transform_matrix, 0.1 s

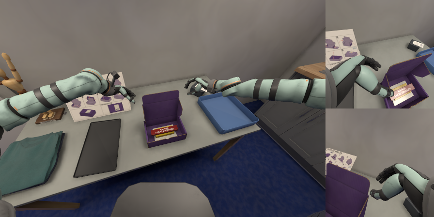R 568 -134 312, 11 64 -76, 92 23 32, 29, tips 13 19 104, 18 60 105, 4 61 105. L 506 148 309, -9 -71 -70, -90 -24 36, 66, tips 12 0 104, 18 -79 106, 4 -78 105. Base. Head 0 45. Camera 99 0 684, 67 0 -74, 0 -100 0
right matrix: -0.381 0.918 0.108 0.568 0.730 0.227 0.644 -0.134 0.567 0.324 -0.757 0.312; gripper: 0.029; thumb: 0.013 0.019 0.104; index: 0.018 0.060 0.105; middle: 0.004 0.061 0.105
left matrix: 0.419 -0.903 -0.092 0.506 -0.665 -0.235 -0.709 0.148 0.619 0.358 -0.699 0.309; gripper: 0.066; thumb: 0.012 0.000 0.104; index: 0.018 -0.079 0.106; middle: 0.004 -0.078 0.105
base: 0.000 0.000 0.000
head: 0.001 0.785

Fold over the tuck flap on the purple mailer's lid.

right matrix: -0.424 0.891 0.166 0.578 0.730 0.227 0.644 -0.097 0.536 0.394 -0.747 0.330; gripper: 0.032; thumb: 0.013 0.017 0.105; index: 0.018 0.062 0.106; middle: 0.004 0.062 0.105
left matrix: 0.476 -0.862 -0.171 0.523 -0.658 -0.220 -0.720 0.114 0.583 0.456 -0.673 0.328; index: 0.018 -0.079 0.105; middle: 0.004 -0.079 0.105
head: -0.001 0.787
